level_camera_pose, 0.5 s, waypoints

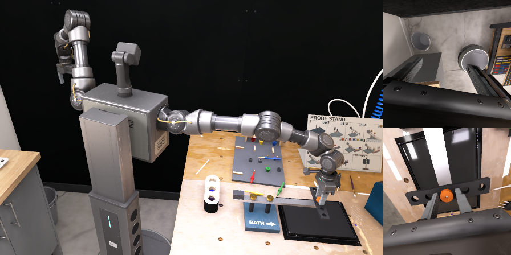R 589 951 1001, 0 100 0, 6 0 100, 38. L -714 738 1724, 0 100 0, 92 0 -39, 110. Base. Camera 1083, 1 51 86, 100 -2 0
R647738500500600500506500600038 L321685681500600500592500461110 B500500500

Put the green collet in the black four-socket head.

R643729512500600496487504599041
